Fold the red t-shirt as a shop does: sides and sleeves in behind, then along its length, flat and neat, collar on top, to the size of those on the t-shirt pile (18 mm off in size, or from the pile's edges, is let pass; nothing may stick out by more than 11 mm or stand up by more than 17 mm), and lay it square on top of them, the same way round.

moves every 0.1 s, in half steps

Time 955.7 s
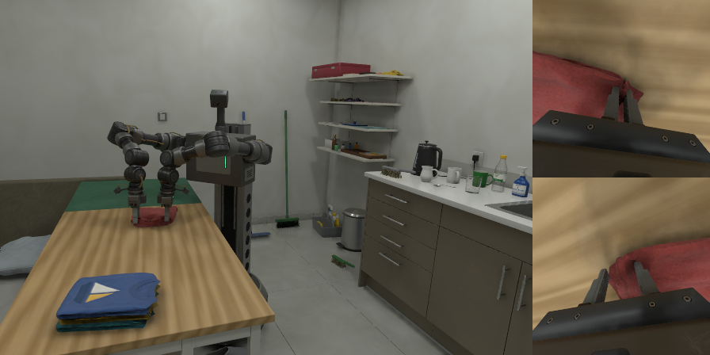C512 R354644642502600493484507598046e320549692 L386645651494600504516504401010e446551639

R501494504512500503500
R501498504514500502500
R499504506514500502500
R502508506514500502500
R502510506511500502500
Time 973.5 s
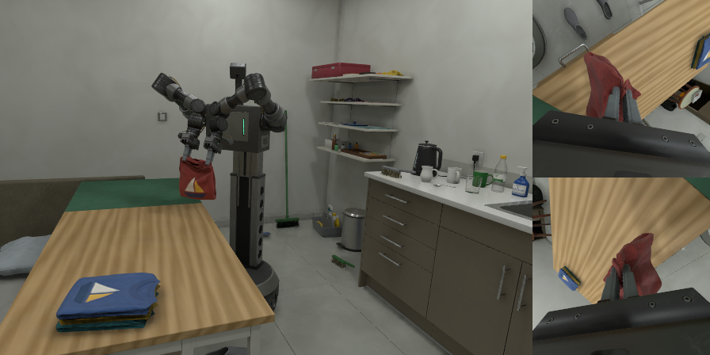C512 R399581694483588456533548582008e362487738 L430583682483588456468453418008e485486690

B450500500
B461500500
B472500500
B484500500
B495500502
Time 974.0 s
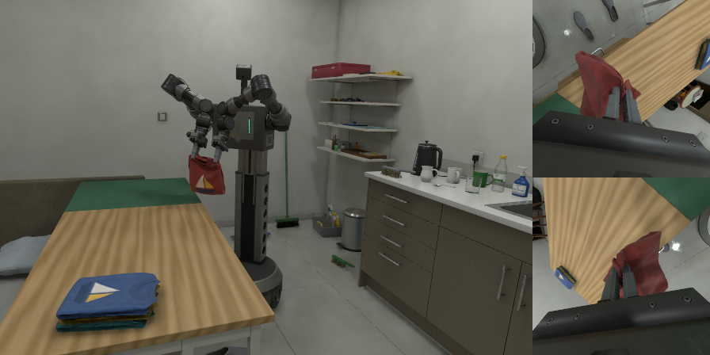C512 R406581712483588456532548582008e369487756 L437583700483588456468452418008e492486707

B501500506
B503500513
B504500521
R504498502 L504498502 B505500530
B506500536
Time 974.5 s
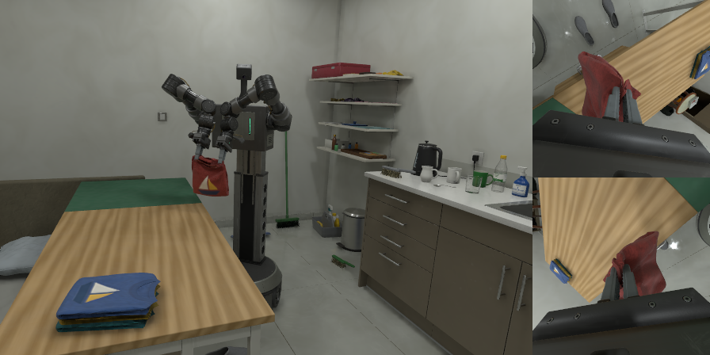C512 R414581706486588455527547584008e373487749 L445583696486588455474453416008e499486708

B508500543
R500500497 B509500549
B510500556
R502500499 L502500499 B511501562
B512501567
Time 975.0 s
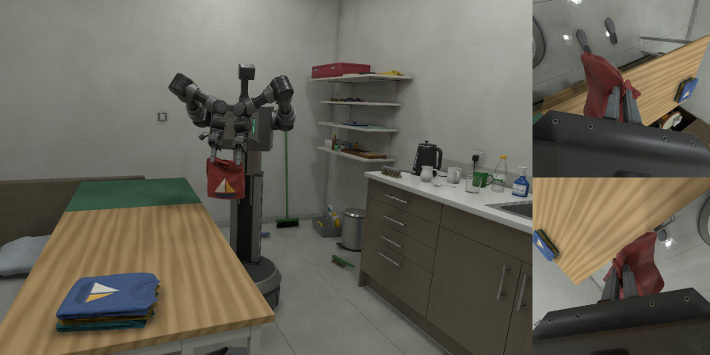C512 R437581692495588453510547588008e388487728 L470583689495588453491453412008e519486711

L506500501 B513501571
B514501574
B514501577
R500498500 B515501582
L501498502500498500500 B515501583
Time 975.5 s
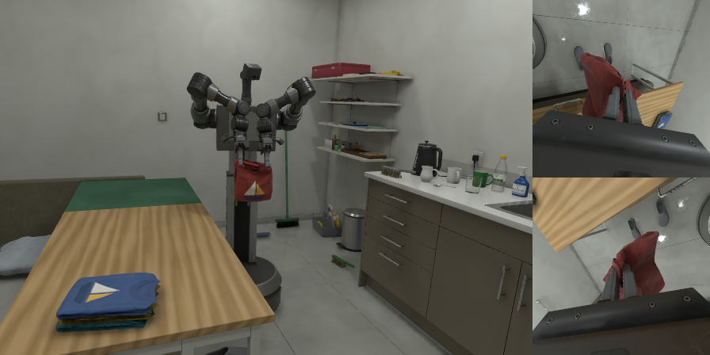C512 R475581681509588453485547587008e417487702 L507583687509588454516453413008e547487722

R504498502500498500500 B515501585
B515501586
B516501586
B516501585
B516501586
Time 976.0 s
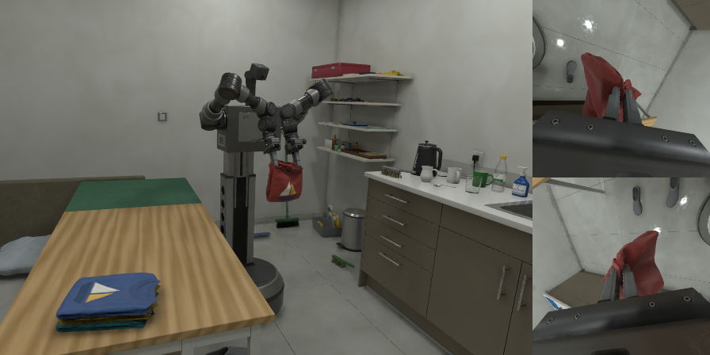C512 R518581682523588459458547577008e456487683 L547583698523588459543453423008e574486743

L501500502 B515501583
B514501580
B514501578
R497498502500500500505 B513501573
B512501568
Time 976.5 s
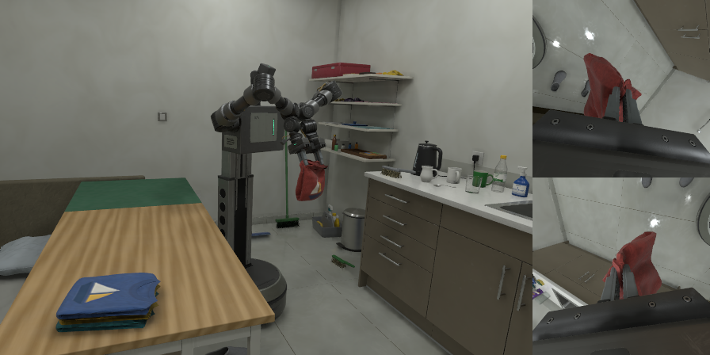C512 R555581694534588467438547563007e496487678 L578583718534588467563453438008e591486769

B511501564
L497498500 B511501560
B510501552
R499500498 B509501545
B507501539
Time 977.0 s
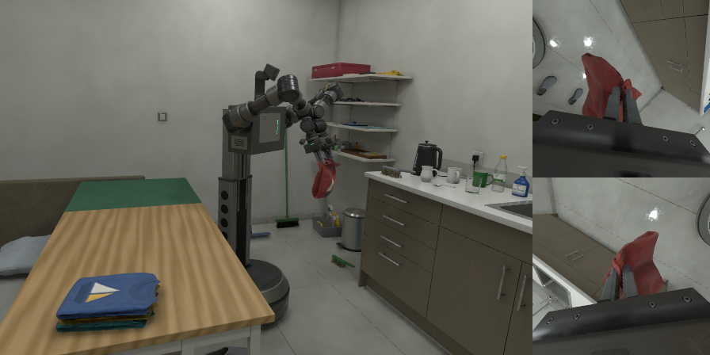C512 R578581709539588474427547549007e524487682 L596583737539588474574453452008e599486791

B506501532
L496500498 B504501525
R497498500 B503501518
L498500497500500500500 B502501511
L499498498 B502501503
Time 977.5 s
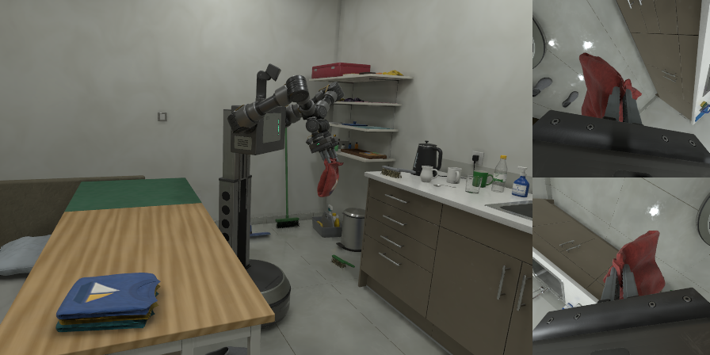C512 R585581715541588477423547544007e536487684 L601583744541588477577453457008e600487800

B506501497
B513500493
B522500489
B531500484
B538500480
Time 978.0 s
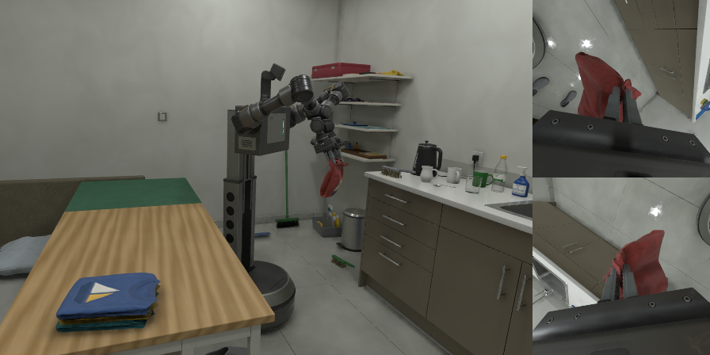C512 R592581707541588476425547546007e541487679 L608583736541588476576453455008e608486793

R504502495 L504502495 B545499476
B551499473
R498500497500500500500 B556499472
B561498471
B565498468
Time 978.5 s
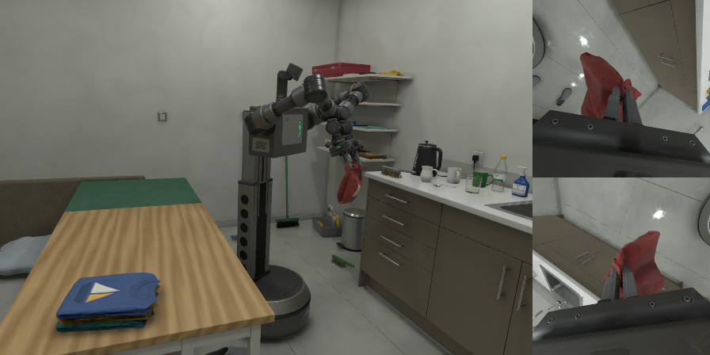C512 R608581681538588472429547553007e554487659 L627583708538588472571453448008e631486767

B568498468
B572497467
B572497466
B572497468
B571497470
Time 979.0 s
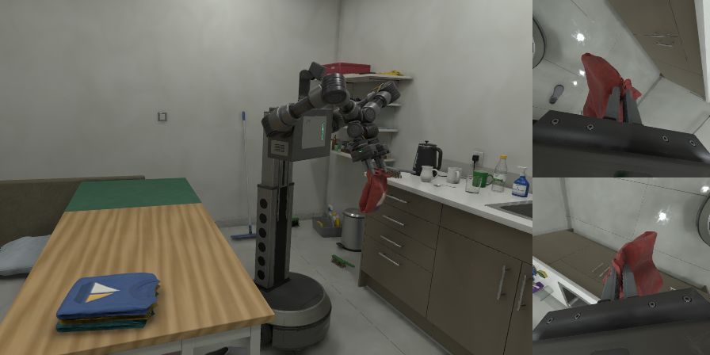C512 R625581646535588468436547561007e569487632 L648583670534588468565453440008e658486729

B570497470
B566498472
B564498474
L498500501500502500500 B559498475
B554498476
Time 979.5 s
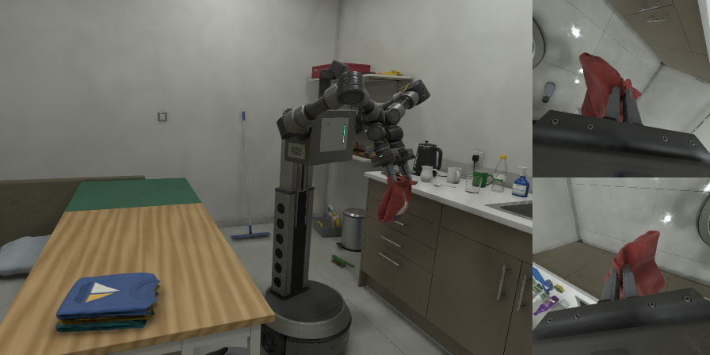C512 R638581614531588465443547567007e580487604 L663584635530588464558453433008e680487691

B547498480
B541499484
L498496507 B534499488
B526499490
B518499492
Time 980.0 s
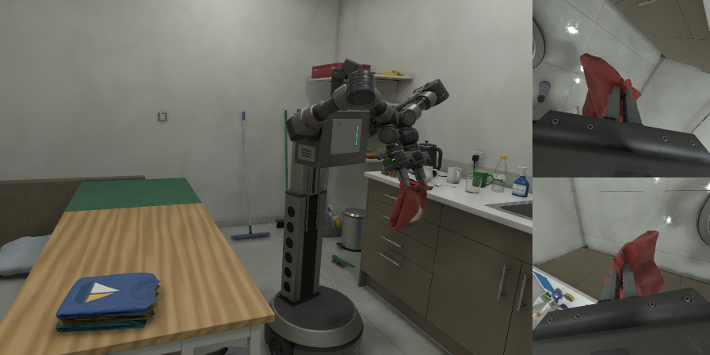C512 R643582595529588463446547570007e586487588 L670584616528588463554453430008e691487669

R498498504 B510499496
hold
hold
hold
hold
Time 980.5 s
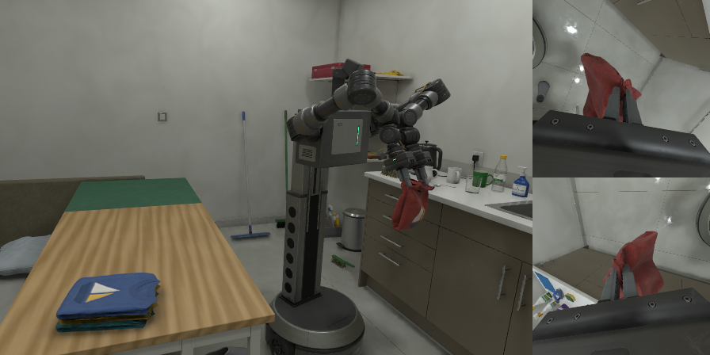C512 R644581595529588462447547570007e587487586 L670583615528588462554453430008e692487666

L500500497
hold
hold
hold
hold
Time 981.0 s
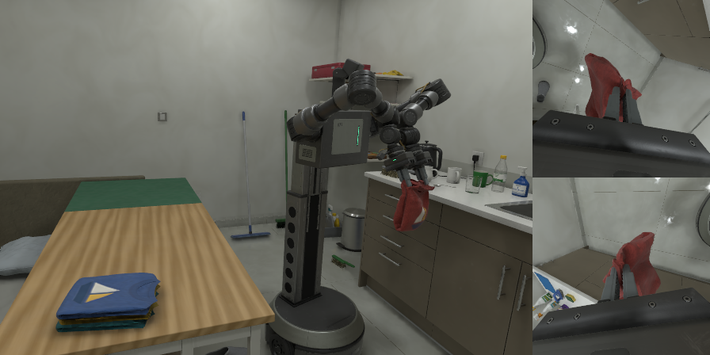C512 R643581594529588463447547570007e587487586 L670583614528588462553453430008e692487666

hold
B500500500
hold
hold
hold
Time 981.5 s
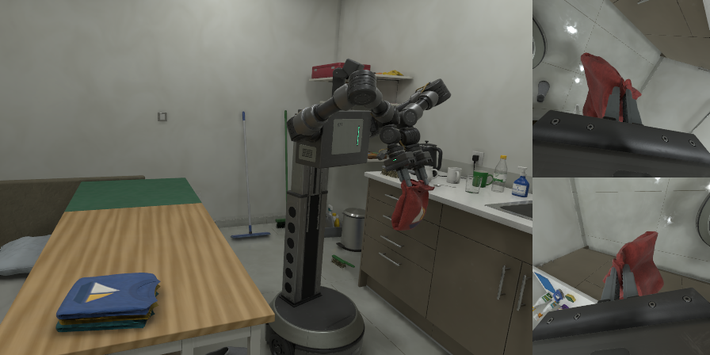C512 R643581594529588463447547570007e586487586 L670583614528588463553453430008e692487666

hold
hold
hold
hold
hold
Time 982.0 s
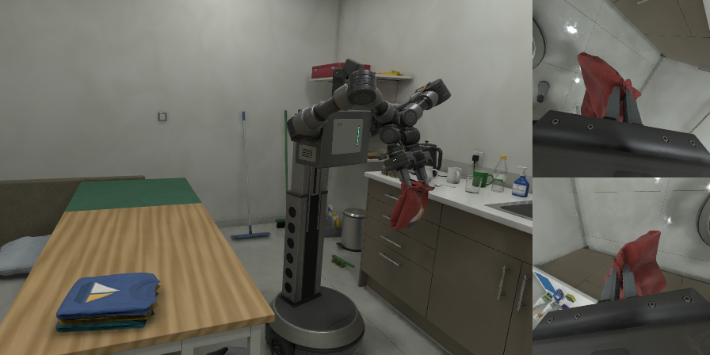C512 R643581594529588463447547570007e586487586 L670583614528588463553453430008e692487666

hold
hold
hold
hold
hold
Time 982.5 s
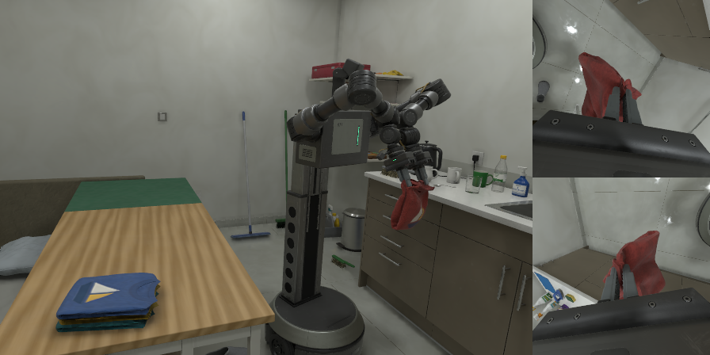C512 R644581594529588463447547570007e586487586 L670583614528588463553453430008e692487666

hold
hold
hold
hold
hold
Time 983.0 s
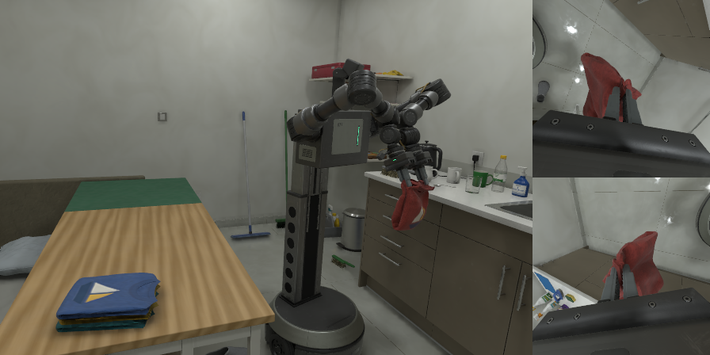C512 R643581594529588463447547570007e586487586 L670583614528588463553453430008e692487666

hold
hold
hold
hold
hold
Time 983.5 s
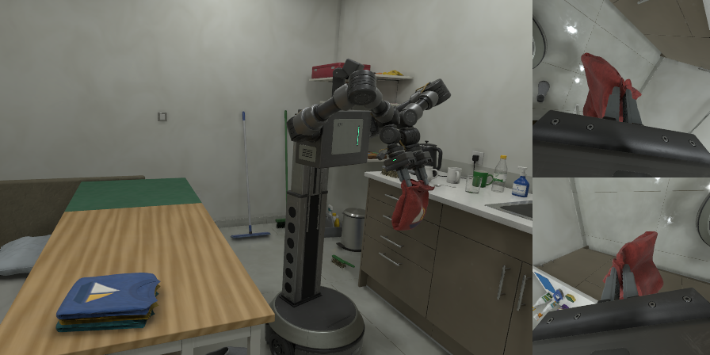C512 R643581594529588463447547570007e586487586 L670583614528588463553453430008e692487666

hold
hold
B504500498
B512500494
B520500491
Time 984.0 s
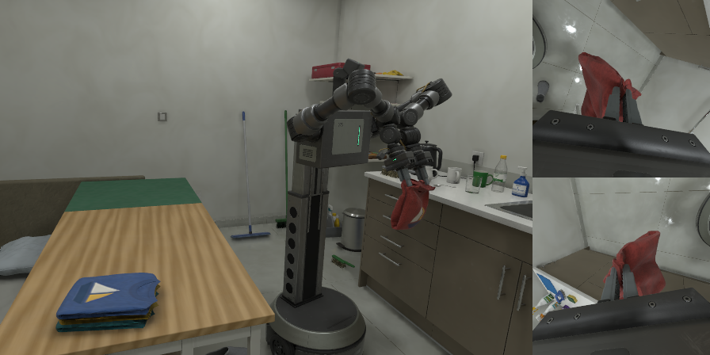C512 R643581592528588462448548571007e586487584 L670583611528588462552453429008e693487663

B528500489
B535500486
B542500482
B549499478
B554499475
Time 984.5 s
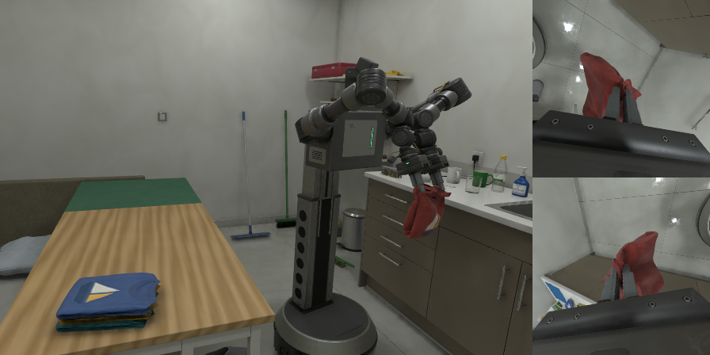C512 R648581570526588460453547574007e590487568 L676583587525588460547453426008e701487640

B559499472
R499502496 L499502496 B564498470
B567498467
B570498466
B572498466
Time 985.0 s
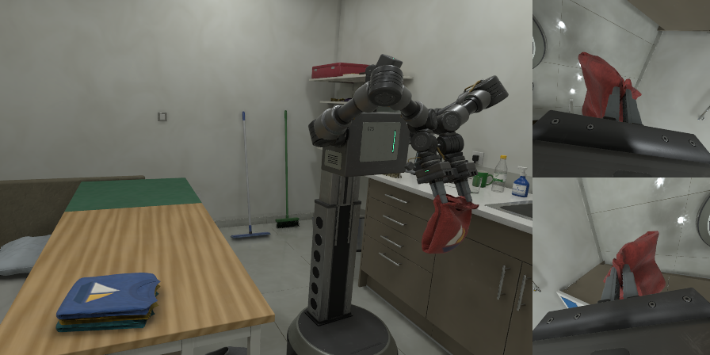C512 R651581533521588458462547579007e593487539 L680583548520588458538453421008e711487599

B573498464
B573498465
B572497464
B570498466
B567498469
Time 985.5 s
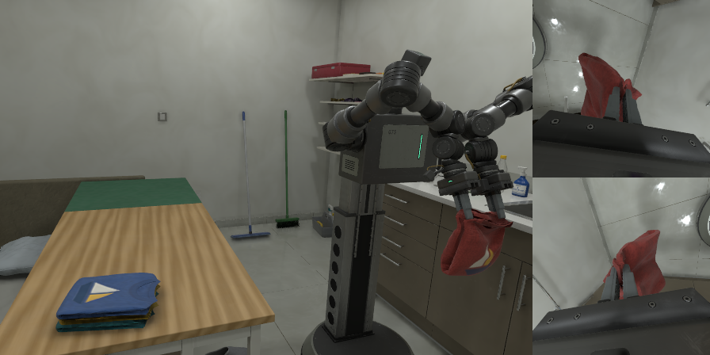C512 R649582493515588455472547584007e592487507 L680583504515588456528453416007e717487550

B563498470
B559498470
B555498474
B550499477
B544499480
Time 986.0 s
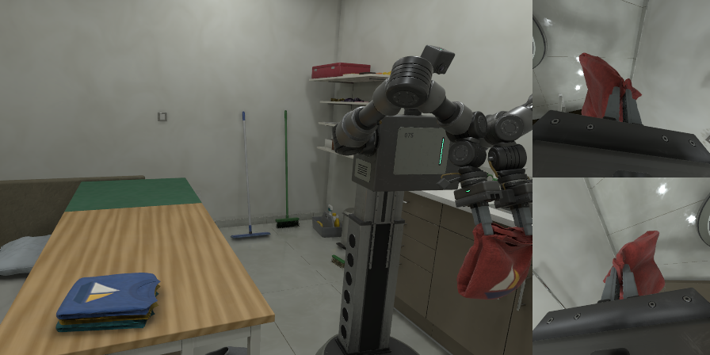C512 R644582463511588454481547586007e588487481 L676583470510588454519453414007e718487511

B536499483
B528499486
B521499491
L500496507 B513499495
B505499497
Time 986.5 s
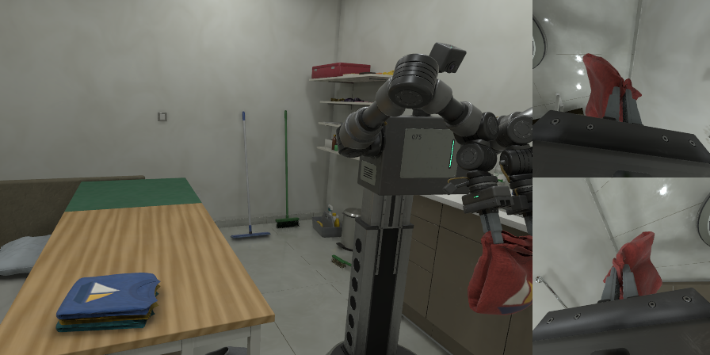C512 R641582451509588454484547587007e586487469 L674584457508588454516453413007e717487494

B502499494
B503499488
B506499481
B509499475
L496502495 B512499468
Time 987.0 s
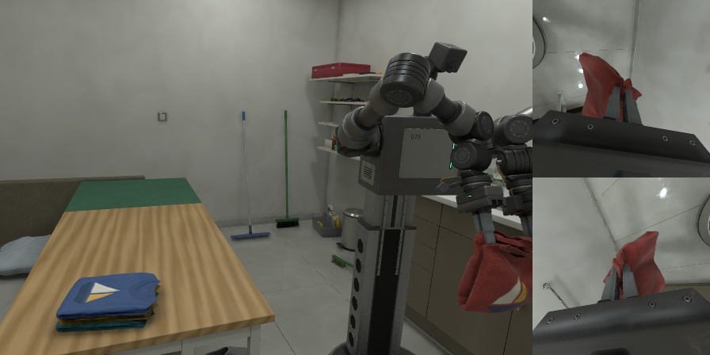C512 R633581448506588453489547587007e581487469 L666583452505588453511453412007e713487487

B515499463
B517499458
R498498501 L498498501 B519499453
B521499446
L496500498 B523498441
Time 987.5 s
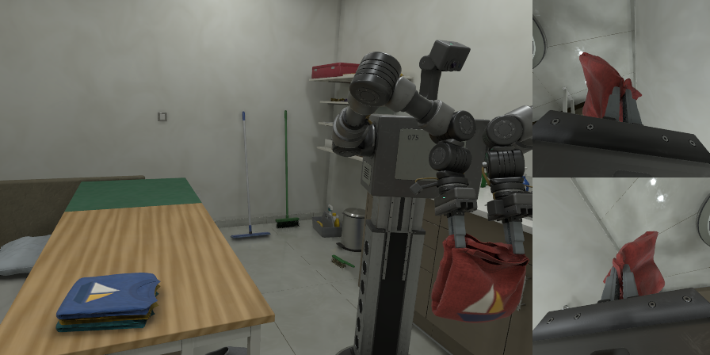C512 R610581441497588453506547588007e563487471 L643583439497588453495453412007e696487466

B524498437
R496500501 B526498434
B528498429
B529498424
B529497423
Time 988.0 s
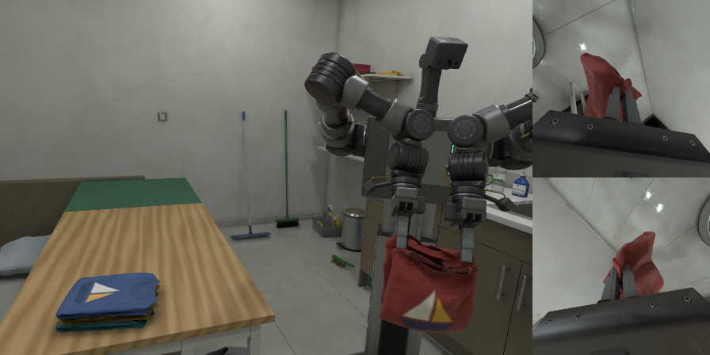C512 R578581437486588455526547584007e538487479 L609583427486588455474453416007e664487439

R498500501500502500500 B531497418
B532497418
L497500502 B532497420
B532497416
B531497418
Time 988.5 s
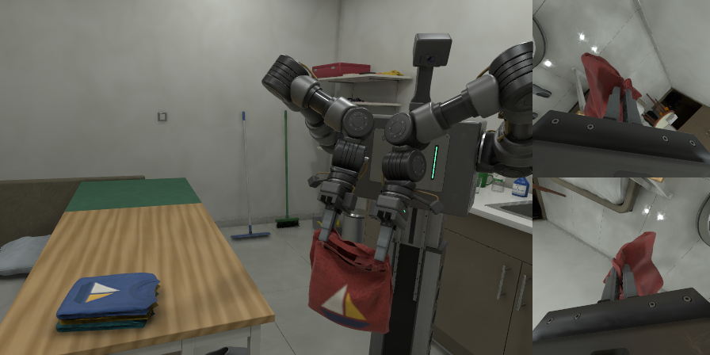C512 R532581447471588463554547570007e511487497 L558583426471588463446453430007e618487420

B531497419
B532497420
B531497423
B530497424
B528498429
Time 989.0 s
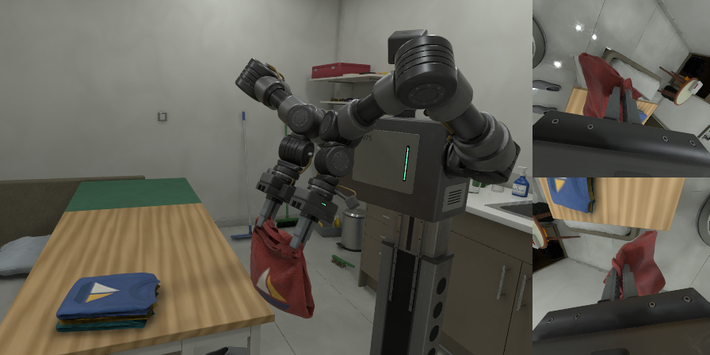C512 R496582468461588473573547550007e492487522 L514584441461588474427453450007e570487416

B527498432
B525498436
L503498500 B523498440
B522498444
L502498499500502500497 B520498450
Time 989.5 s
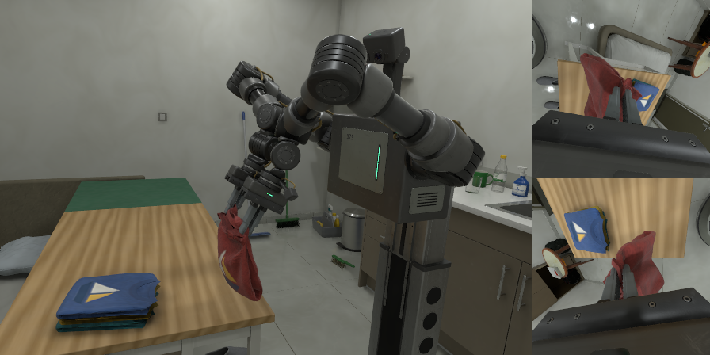C512 R474581491456588483583547531007e482487546 L485583460456588483417453469007e532487423

R502498499 B517499456
L503498498500500500500 B515499461
R503498498 B513499466
B511499471
B508499479
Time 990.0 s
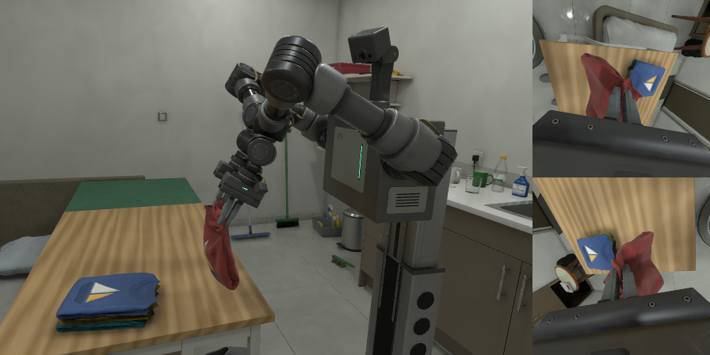C512 R464581506454588489586547520007e479487560 L471583473454588489414453480006e511487431

R502500499 B505499485
R503498498500500500500 L503500498 B503499491
hold
hold
hold
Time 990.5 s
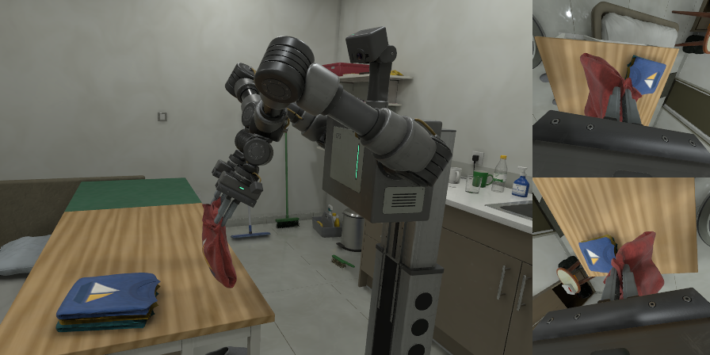C512 R463581507454588490586547519007e479487563 L470583475454588490414453481006e507487433

R500500500
hold
hold
hold
hold
B500500500
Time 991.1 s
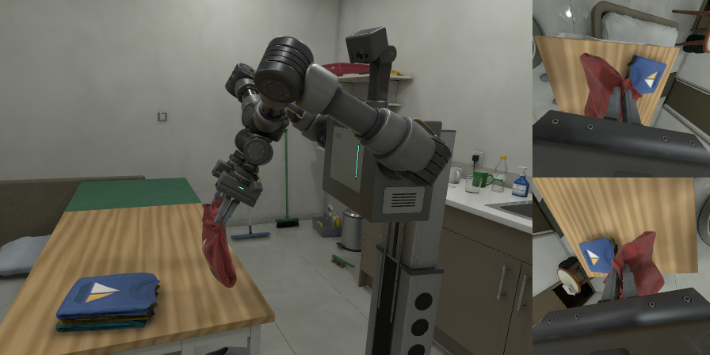C512 R463581508454588490586547518007e479487563 L470583475454588490414453481006e507487433

hold
hold
hold
hold
B504500501
B517500502
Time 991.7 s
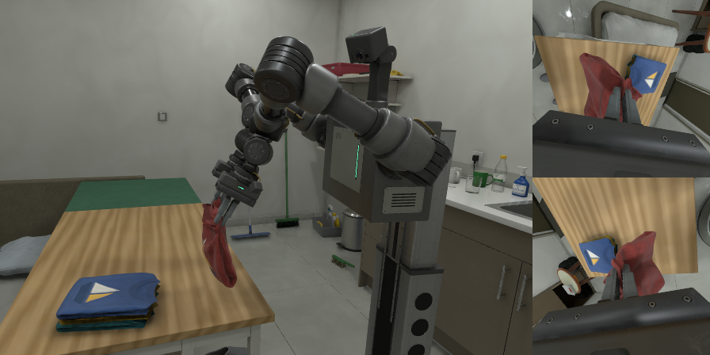C512 R462581508454588490586547518007e479487563 L469583476454588491414453482006e506487433

B532500504
B541501510
B540501512
B530501510
B513501507
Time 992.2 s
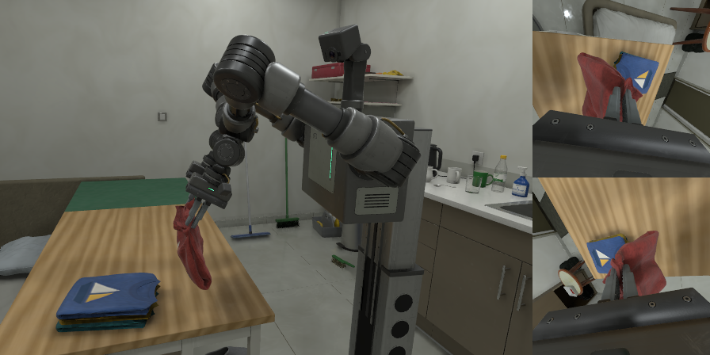C512 R442583503455589490587546518007e461487559 L449585471455589490413454481006e489487430

hold
hold
hold
hold
hold
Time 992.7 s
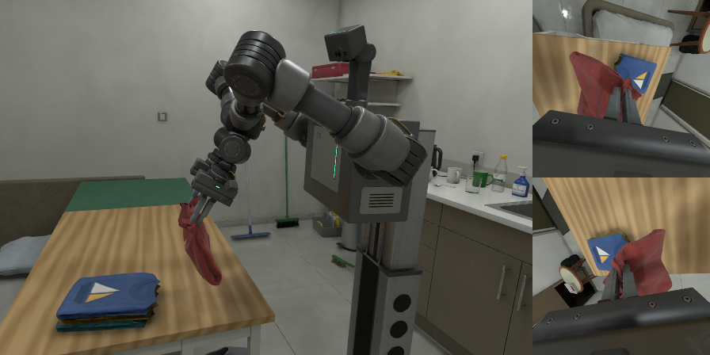C512 R447580503453588489585548519007e461487558 L455582471453588490414452481006e490486429

hold
hold
hold
hold
B500500500
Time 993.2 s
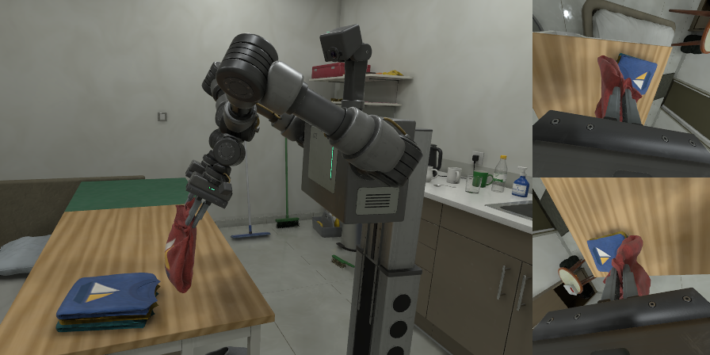C512 R445581503454588490586547519007e460487558 L452583471454588490414453481006e489487429

R492502499 L490502497
R475504493500500500500 L475504493500500500500
R467502492500500503500 L469502491500500503500
R467498492498500504500 L467496492498500504500
R464496492499500506500 L464494492498500504500
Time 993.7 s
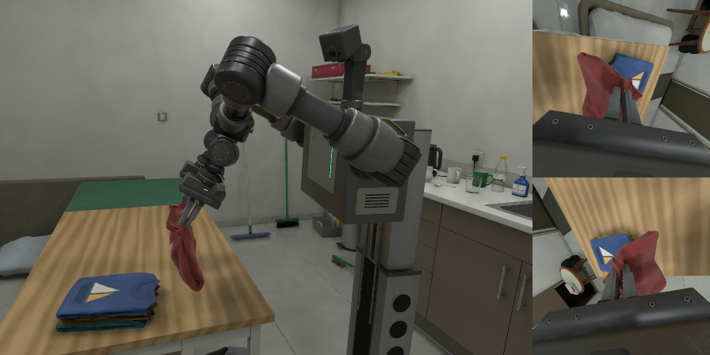C512 R439581501453587489585548519007e459489559 L446583469453588490415452481006e489488428

R459498491499500506500 L459496491499500506500
R452500488499500506500 L452500488498502507500
R446500487498500507500 L447500484498502507500
R443498487498500507500 L445498486498500507500e496508498
R443496487498500507500 L443496487498500507500e496508501
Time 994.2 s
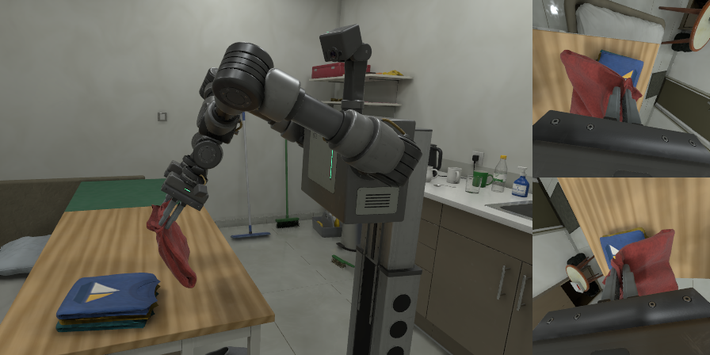C512 R427581499449585488583553519007e457492559 L434583466449585488417447481006e487491426

R441496486498500507500 L442496488498500507500e494512502
R438498486498500507500 L439498485498500507500e493516500
R435500483498500507500 L435498483499500508500e493516500
R434498484499500508500 L434498484499500508500e492516503
R434496484497500510500 L434498484499500508500
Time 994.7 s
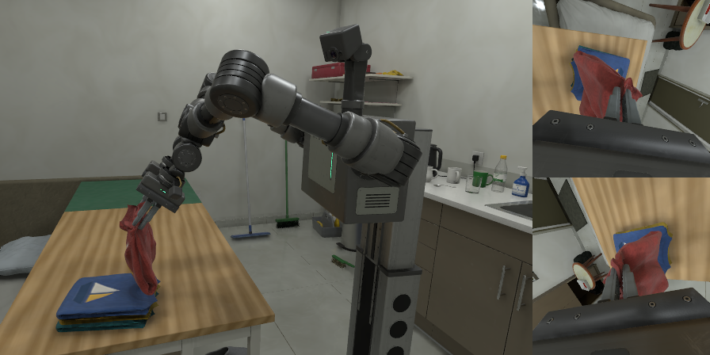C512 R411581495444582487580557519007e456497558 L418582462444582487420442482006e486495427

R432496485497502510500e498514487 L432498485499502508500
R434498484497500510500e497516480 L432498485497502510500
R433500482497500510500 L432500485497500510500
R433502482498500507500 L434500484499500508500
R432502485498500507500 L434500484498500507500
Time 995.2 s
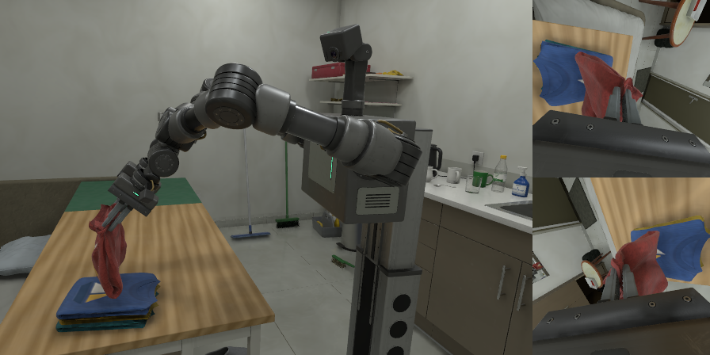C512 R393581491439578486576563517007e455502553 L401582458438577486424437483006e483501429

R435502486499500508500 L435502486498500507500
R441504486497500510500 L439504488499500508500e485542511
R443502487497500510500 L442504488499500508500e487542512
R443502487498500507500 L444504484499500508500e489536515
R446502487498500507500e498540474 L446502487498502507500e487538517
